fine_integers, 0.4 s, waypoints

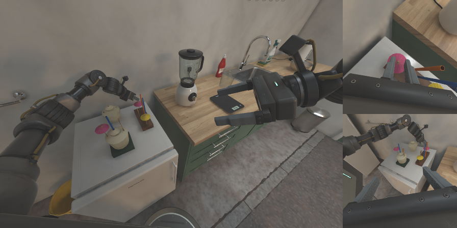R 368 -109 453, 23 84 -50, 97 -26 0, 110. L 764 297 161, 54 -31 -78, -49 -87 0, 23. Camera 132 5 641, 71 5 -70, 7 -100 0
36762,-10864,45298,-18200,-13902,-10515,11000,76363,29721,16079,27210,-7108,9540,2292

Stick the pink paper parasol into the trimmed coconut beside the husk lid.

36752,-10845,45302,-18210,-13894,-10520,11000,77090,29429,13729,27165,-7210,9512,2292
